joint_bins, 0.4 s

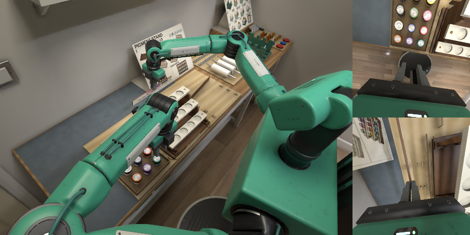R joints 107 43 -108 85 -78 84 -39, 670 -287 147, 1 0 -100, -98 19 -1, 4. L joints 116 29 -96 122 113 -84 79, 416 59 218, 0 0 -100, -19 -98 0, 30. Torso joints 542. Camera 217 407 832, 27 -62 -74, -87 -48 8

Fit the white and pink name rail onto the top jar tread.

150 140 133 173 138 140 161 0 128 128 128 128 128 128 128 69 129
